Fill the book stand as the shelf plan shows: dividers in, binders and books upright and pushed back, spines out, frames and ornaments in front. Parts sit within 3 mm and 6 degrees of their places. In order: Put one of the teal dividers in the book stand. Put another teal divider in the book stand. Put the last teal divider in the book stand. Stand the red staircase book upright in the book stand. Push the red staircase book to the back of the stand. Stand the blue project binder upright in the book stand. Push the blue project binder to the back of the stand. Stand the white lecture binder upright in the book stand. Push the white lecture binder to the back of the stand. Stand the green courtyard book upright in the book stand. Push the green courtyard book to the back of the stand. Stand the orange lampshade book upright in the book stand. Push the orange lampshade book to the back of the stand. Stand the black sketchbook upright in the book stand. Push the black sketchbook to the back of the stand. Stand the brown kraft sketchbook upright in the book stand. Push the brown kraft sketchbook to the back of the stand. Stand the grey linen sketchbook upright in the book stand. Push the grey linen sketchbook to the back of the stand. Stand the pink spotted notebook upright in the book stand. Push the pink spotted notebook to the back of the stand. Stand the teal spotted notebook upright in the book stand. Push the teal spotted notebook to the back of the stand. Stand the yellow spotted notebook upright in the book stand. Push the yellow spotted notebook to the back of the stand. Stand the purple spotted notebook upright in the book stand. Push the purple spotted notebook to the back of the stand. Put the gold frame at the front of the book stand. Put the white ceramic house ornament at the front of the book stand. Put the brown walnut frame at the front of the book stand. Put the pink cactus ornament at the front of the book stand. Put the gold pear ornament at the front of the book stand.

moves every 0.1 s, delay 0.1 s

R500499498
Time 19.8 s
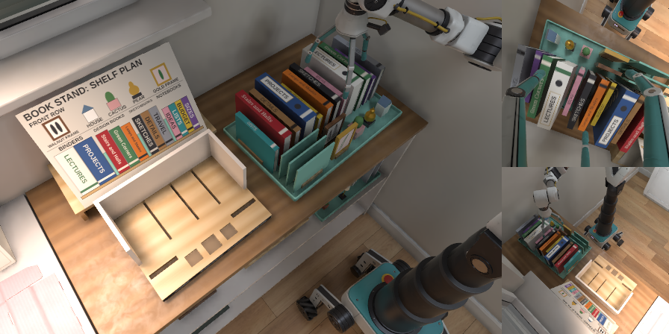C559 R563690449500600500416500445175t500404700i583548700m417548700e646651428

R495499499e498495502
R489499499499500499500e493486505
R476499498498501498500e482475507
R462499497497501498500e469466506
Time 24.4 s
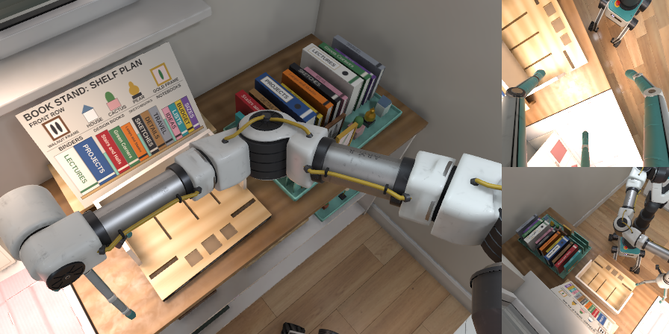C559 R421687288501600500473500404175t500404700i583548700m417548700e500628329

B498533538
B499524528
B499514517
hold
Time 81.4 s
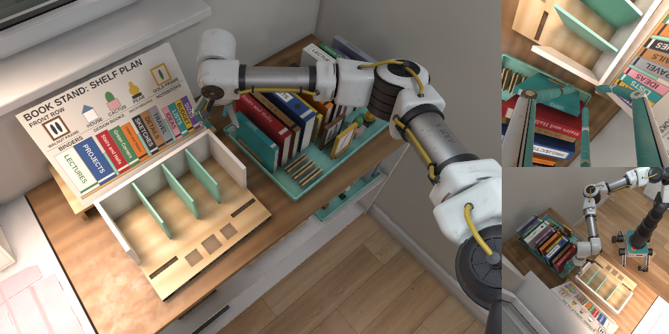C559 R479703414495599514430487570051t500468700i528516700m473516700e570628372

R509494512500477497500
R509494513500477497500
R509494513501477498500
R509494512501477498500
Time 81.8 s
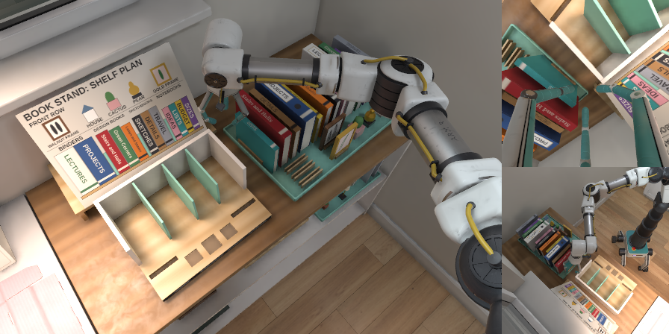C559 R481702419495599512413490548051t500468700i528516700m473516700e570626372

R509494512501477498500
R508494512501477497500
R509494513501476497500
R509493513501477498500
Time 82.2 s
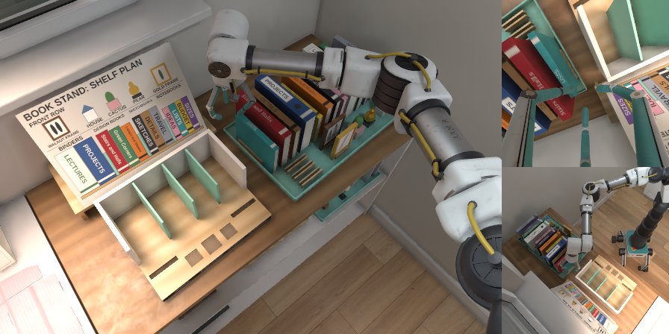C559 R484701423494599512404491526051t500468700i528516700m473516700e571625372

R509493512501477498500
R509493512502477498500
R509494512502477498500
R509494513502477498500
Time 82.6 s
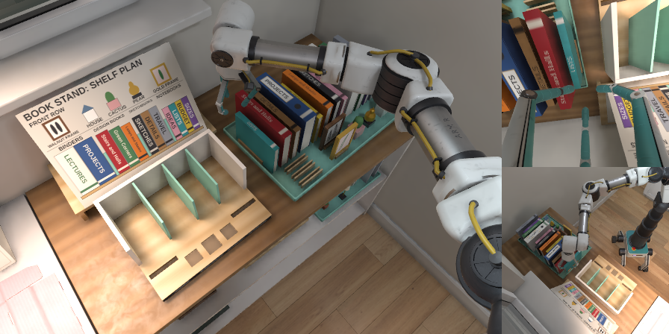C559 R486699427494599511400494498051t500468700i528516700m473516700e571624372

R509495513502477498500
R509495513502477499500
R509496513502477499500
R509497512502477499500
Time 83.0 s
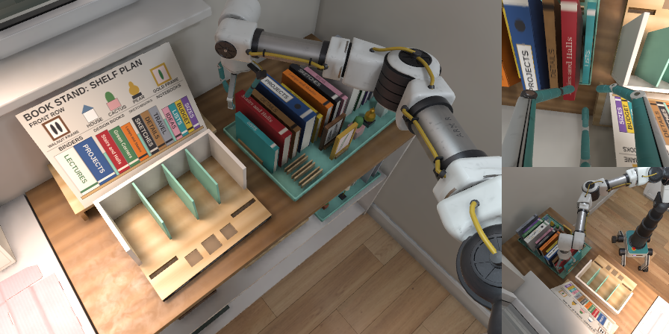C559 R489698433493599511405497470051t500468700i528516700m473516700e572623373

R509499512502478499500
R508501510502480499500
R508502508502484499500
R506504505502488499500
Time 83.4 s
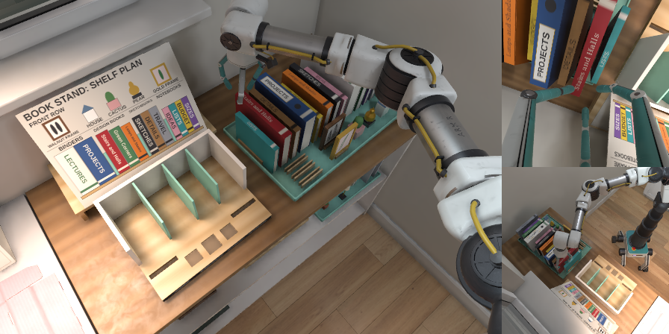C559 R491698437491599511416498446051t500468700i528516700m473516700e572622373

R505505504501492500500
R503505502501495500500
R502505501501497500500
R502503499501498500500
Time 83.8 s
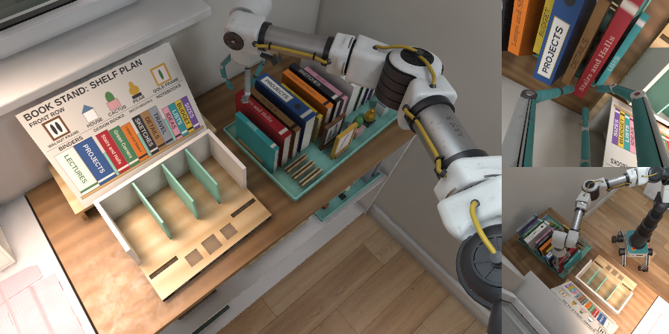C559 R493700440491599511423500437051t500468700i528516700m473516700e572623373

hold
hold
hold
hold
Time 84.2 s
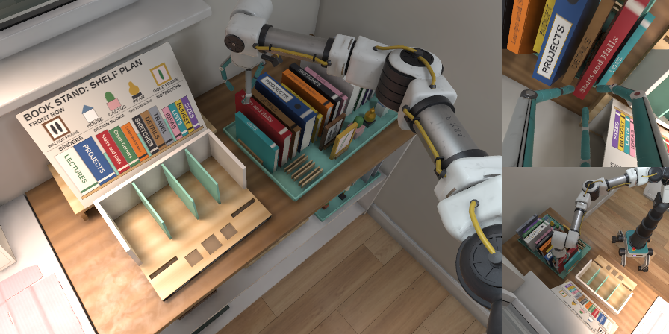C559 R493701440490599512424500435051t500468700i528516700m473516700e573623373

hold
R501497498
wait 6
R502502497
R502507496500500499500
R502512497
